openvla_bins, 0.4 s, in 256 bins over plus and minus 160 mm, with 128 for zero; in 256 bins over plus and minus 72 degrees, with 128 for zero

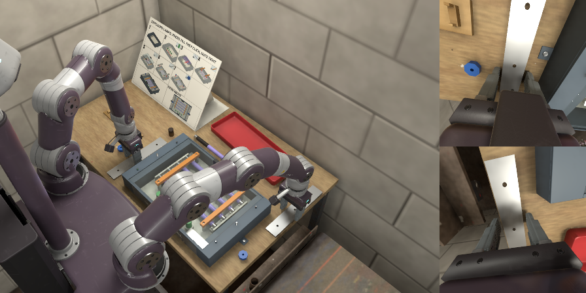R 238 214 1437, 0 66 75, -70 -53 47, 52. L -321 40 1596, 1 66 75, 70 53 -48, 52. Base. Camera 1241, -1 -66 -75

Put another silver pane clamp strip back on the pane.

128 133 133 128 128 128 140 128 132 133 128 128 128 140 128 128 128
